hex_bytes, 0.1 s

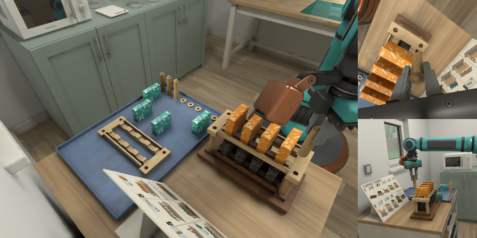R 292 351 307, 0 100 1, 7 1 -100, 21. Camera 1436, -1 70 71, 100 1 0

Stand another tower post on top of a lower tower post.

808812880800800800FFF
